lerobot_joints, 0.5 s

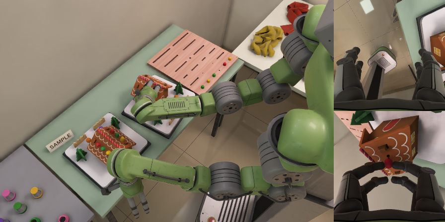R joints -33 18 49 29 -12 -126 -3, 611 -100 124, 33 -75 -57, 45 65 -61, 12, tips 18 -15 130, 18 13 130, -18 11 129, -18 -10 129. L joints 20 -20 90 46 110 160 -133, 460 338 135, 0 0 -100, 74 -67 0, 126, tips 18 74 147, 18 -74 147, -18 -74 147, -18 74 147. Torso joints 716. Base. Camera 236 586 1100, 21 -52 -83, -92 -38 0
{"right_j1.pos": -32.8, "right_j2.pos": 18.3, "right_j3.pos": 48.7, "right_j4.pos": 29.4, "right_j5.pos": -11.7, "right_j6.pos": -125.9, "right_j7.pos": -3.3, "right_grip.pos": 10, "right_thumb_x.pos": 18.3, "right_thumb_y.pos": -15.5, "right_thumb_z.pos": 130.4, "right_index_x.pos": 18.4, "right_index_y.pos": 12.9, "right_index_z.pos": 130.4, "right_middle_x.pos": -18.4, "right_middle_y.pos": 10.9, "right_middle_z.pos": 129.0, "right_ring_x.pos": -18.4, "right_ring_y.pos": -10.2, "right_ring_z.pos": 128.7, "left_j1.pos": 20.3, "left_j2.pos": -19.6, "left_j3.pos": 90.4, "left_j4.pos": 46.1, "left_j5.pos": 110.1, "left_j6.pos": 159.5, "left_j7.pos": -132.6, "left_grip.pos": 100, "left_thumb_x.pos": 18.4, "left_thumb_y.pos": 74.0, "left_thumb_z.pos": 146.6, "left_index_x.pos": 18.4, "left_index_y.pos": -74.1, "left_index_z.pos": 146.5, "left_middle_x.pos": -18.4, "left_middle_y.pos": -74.1, "left_middle_z.pos": 146.5, "left_ring_x.pos": -18.4, "left_ring_y.pos": 74.1, "left_ring_z.pos": 146.5, "t1.pos": 715.5, "forward.pos": 0.0, "left.pos": 0.0, "turn_left.pos": 0.0}

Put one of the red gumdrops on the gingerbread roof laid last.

{"right_j1.pos": -32.4, "right_j2.pos": 18.0, "right_j3.pos": 48.5, "right_j4.pos": 29.5, "right_j5.pos": -12.1, "right_j6.pos": -125.2, "right_j7.pos": -3.7, "right_grip.pos": 0, "right_thumb_x.pos": 18.3, "right_thumb_y.pos": -13.6, "right_thumb_z.pos": 129.5, "right_index_x.pos": 18.4, "right_index_y.pos": 9.3, "right_index_z.pos": 128.7, "right_middle_x.pos": -18.4, "right_middle_y.pos": 11.1, "right_middle_z.pos": 129.0, "right_ring_x.pos": -18.4, "right_ring_y.pos": -10.3, "right_ring_z.pos": 128.6, "left_j1.pos": 20.3, "left_j2.pos": -19.6, "left_j3.pos": 90.4, "left_j4.pos": 46.1, "left_j5.pos": 110.1, "left_j6.pos": 159.5, "left_j7.pos": -132.6, "left_grip.pos": 100, "left_thumb_x.pos": 18.4, "left_thumb_y.pos": 74.0, "left_thumb_z.pos": 146.6, "left_index_x.pos": 18.4, "left_index_y.pos": -74.1, "left_index_z.pos": 146.5, "left_middle_x.pos": -18.4, "left_middle_y.pos": -74.1, "left_middle_z.pos": 146.5, "left_ring_x.pos": -18.4, "left_ring_y.pos": 74.1, "left_ring_z.pos": 146.5, "t1.pos": 715.5, "forward.pos": 0.0, "left.pos": 0.0, "turn_left.pos": 0.0}
